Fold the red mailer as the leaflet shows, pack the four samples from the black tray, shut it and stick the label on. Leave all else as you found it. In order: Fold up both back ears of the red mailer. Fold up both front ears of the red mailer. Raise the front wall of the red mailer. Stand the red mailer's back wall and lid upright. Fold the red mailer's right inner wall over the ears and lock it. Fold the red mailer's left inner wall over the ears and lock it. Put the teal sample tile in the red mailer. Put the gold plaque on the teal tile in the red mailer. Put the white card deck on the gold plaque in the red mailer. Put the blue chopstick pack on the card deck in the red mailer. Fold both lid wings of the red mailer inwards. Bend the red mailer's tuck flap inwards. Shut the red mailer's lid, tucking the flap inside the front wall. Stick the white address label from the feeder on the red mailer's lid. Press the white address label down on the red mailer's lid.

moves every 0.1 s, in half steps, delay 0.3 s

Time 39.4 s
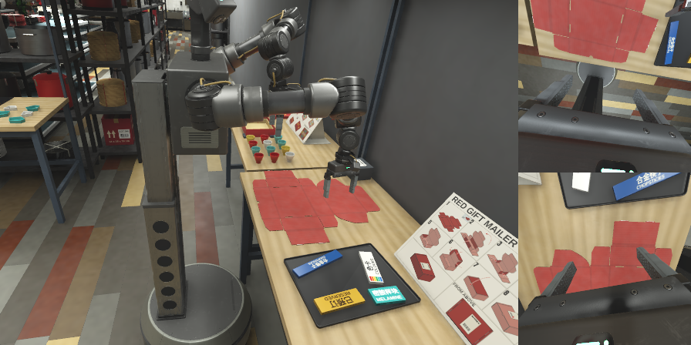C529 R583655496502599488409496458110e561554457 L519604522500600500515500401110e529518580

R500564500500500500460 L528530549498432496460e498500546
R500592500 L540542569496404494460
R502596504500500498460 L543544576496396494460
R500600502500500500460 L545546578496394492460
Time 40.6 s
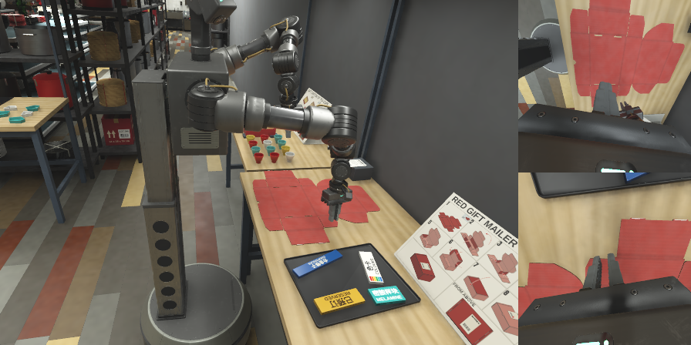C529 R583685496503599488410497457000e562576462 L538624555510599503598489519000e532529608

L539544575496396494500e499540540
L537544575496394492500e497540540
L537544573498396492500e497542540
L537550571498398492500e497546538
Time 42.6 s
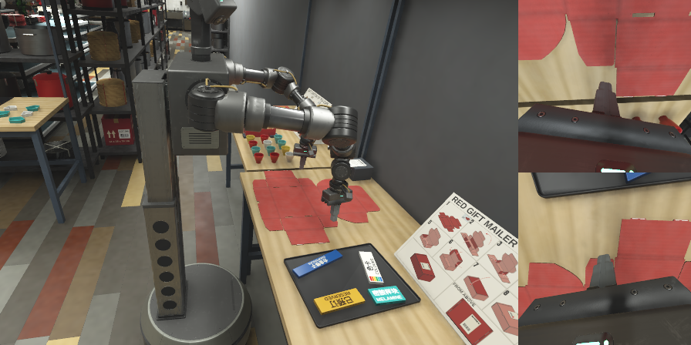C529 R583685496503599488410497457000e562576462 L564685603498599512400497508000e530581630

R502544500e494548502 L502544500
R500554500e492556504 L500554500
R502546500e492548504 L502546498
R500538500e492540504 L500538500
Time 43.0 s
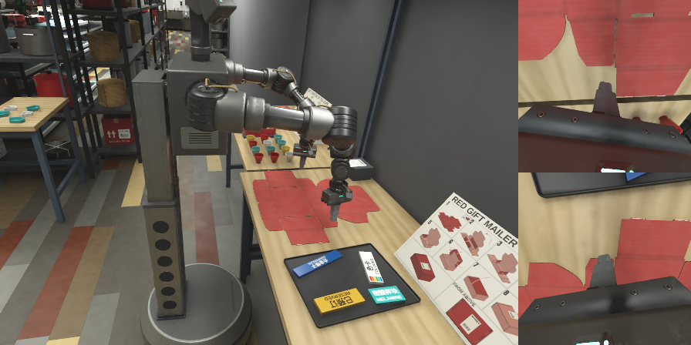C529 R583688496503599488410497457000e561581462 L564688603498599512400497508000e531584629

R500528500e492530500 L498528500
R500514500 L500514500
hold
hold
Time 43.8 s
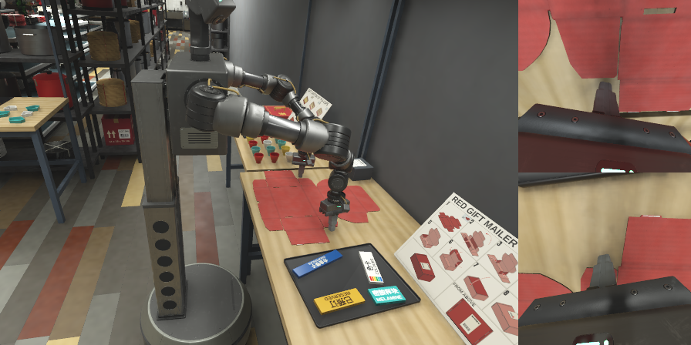C529 R583697496503599488410498457000e559589463 L564697603498599512400497508000e531590626

R498500512 L502500490
R498500510 L500500490
R498500504 L500500488
R500500498 L503500484498502500500
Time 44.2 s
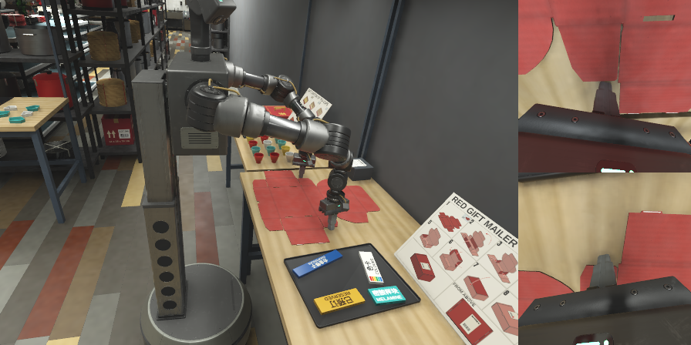C529 R583697498503599488409497458000e559590465 L565697601498599512400497508000e531590625

R500500490 L505500476
R503500484 L505500470
R503500484 L505500470
R502500488 L503500474
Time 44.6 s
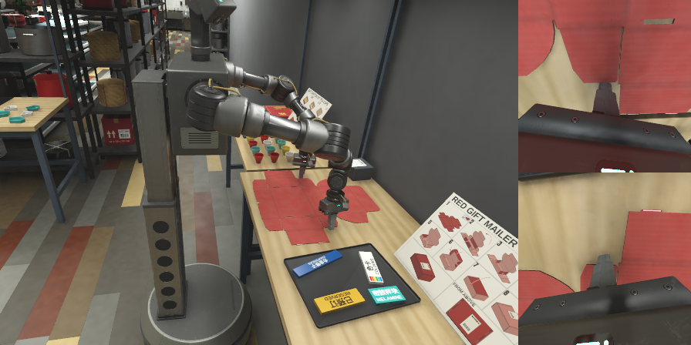C529 R583697497503599487409497458000e559590464 L565697601498599513400497508000e532590623

R500498496 L503496482
R500494504 L502494488
R498486508 L502486492
R498478508 L500478490
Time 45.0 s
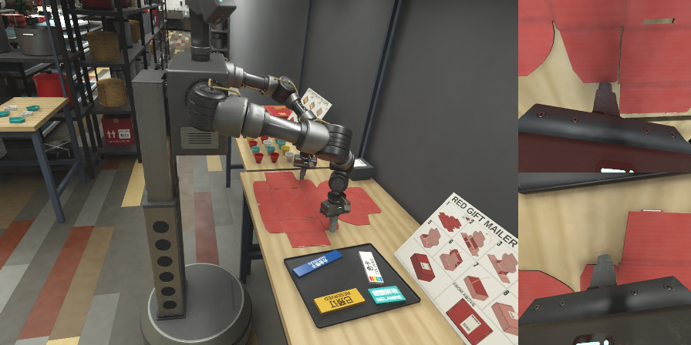C529 R584697494503599487409497458000e559589461 L565697597498599513400496508000e533591621

R496472510 L502472488
R498468514 L502468486
R495464518504500500500 L505464482
R497466518 L503466480496500500500
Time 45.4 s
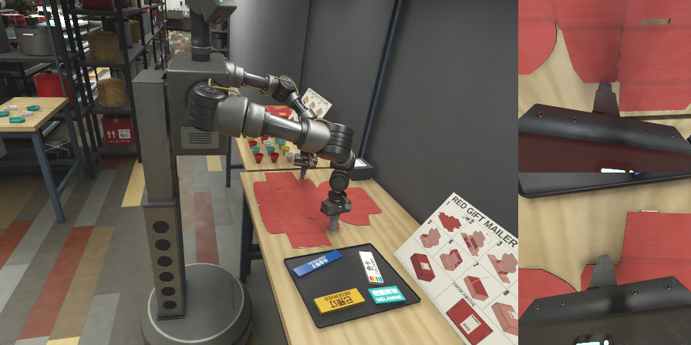C529 R584695494503599487409497458000e560587460 L565694596498599513400496508000e533588622

R500486502 L500486498
R503508482 L497508518498500500500
R503532470 L495532530
R505542474500500500500 L497540526
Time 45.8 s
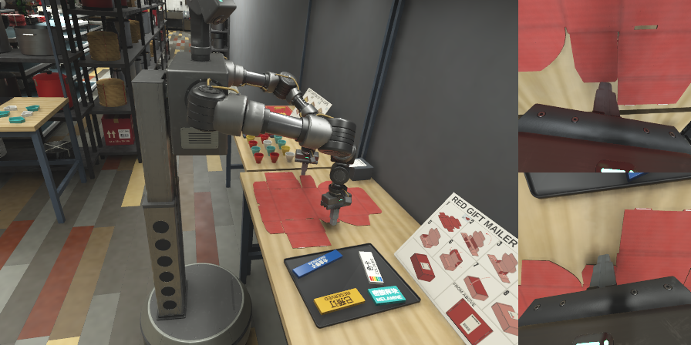C529 R584688496503599488409498458000e561583460 L566688594498599512400497508000e533585623

R503532484 L498530514
L498512506
hold
hold
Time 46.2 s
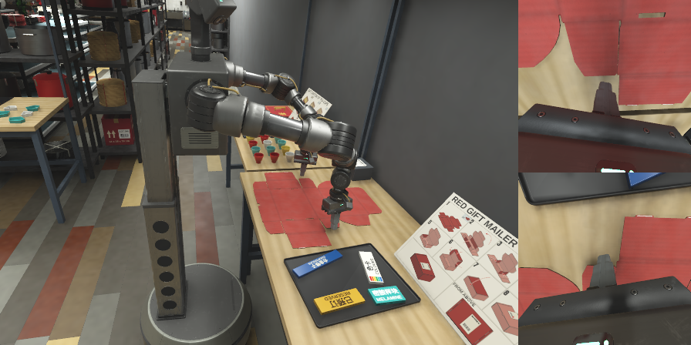C529 R584694491503599488409497458000e560587457 L565694599497599512400496508000e532589624

hold
R500508504 L498506496
R500514508 L496514492
R496512514 L498512488
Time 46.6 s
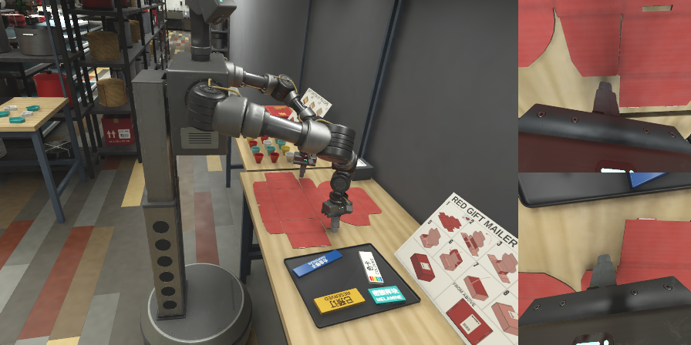C529 R584695491503599488409498458000e560587457 L565695599498599512400497508000e531589625

R495504516500498500500 L500504486
R497500516 L503498484
R498496512 L500498488
R498488510 L502490490
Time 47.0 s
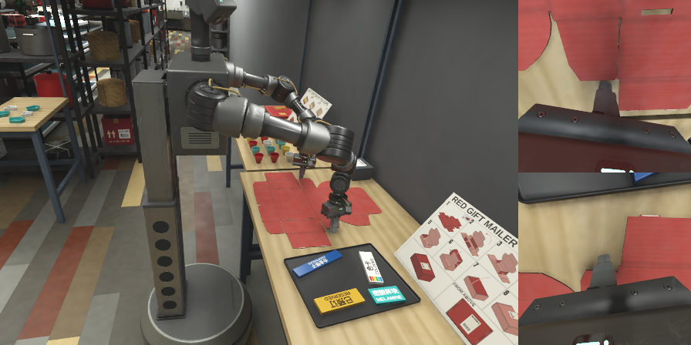C529 R584697493503599488409498458000e559589459 L565697598498599512400497508000e532591623

R498480512 L502480486
R495468518e506472504 L505466480
R495458526504500502500 L505458474496500498500
R493452538510500502500 L507452460490500498500e506466504
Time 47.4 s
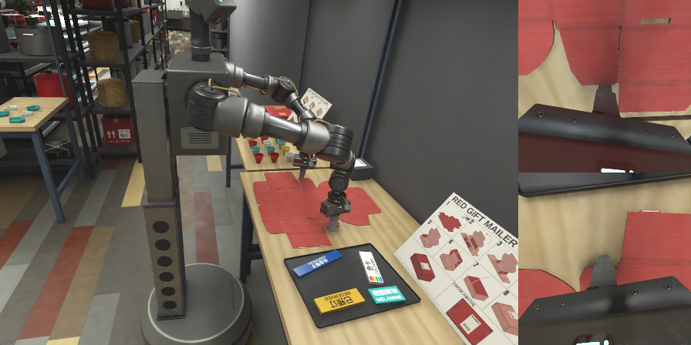C529 R584695494503599487410497457000e560588460 L565695597497599513400496508000e532590622

R490454552516500503500 L510454448482500497500e504468508
R488464564520498505500 L512462434480500497500
R485476572520498505500 L515476426480500497500
R485494574518500505500 L515492424482502497500
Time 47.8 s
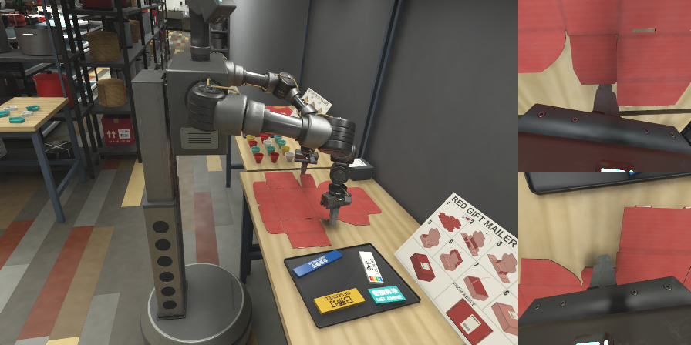C529 R583686498503600491409498458000e561581460 L565686592498600510400498508000e533583623

R487506574518500505500 L515504428482500497500
R488520570518500503500 L512520434482500495500
R488530560518500503500 L510530440482500495500
R490540548516500503500 L508540452484500497500
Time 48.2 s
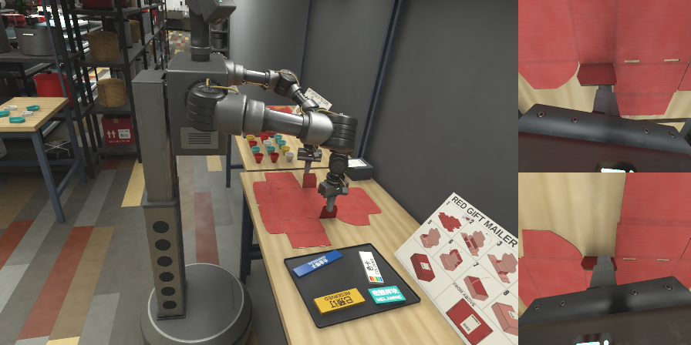C529 R580683512500600503410501457000e561582462 L568682578500600497400501508000e534584621

R495546538514500502500 L507546462486500498500
R497544524510500500500 L505546474490500498500
R498538514506500500500 L503538484492500498500
R498522506504500500500 L500522494
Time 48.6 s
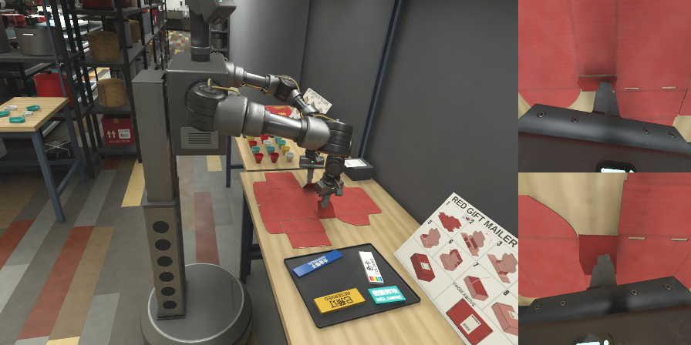C529 R578689524498599515410504458000e559590465 L570689567502599485400504508000e534591617

R498504500 L500502500500500500500
R500472486494500500500e508470496 L498470514506500502500
R505444470488500498500 L495444530512500502500
R512432448482500495500 L490434554518500503500e507438522
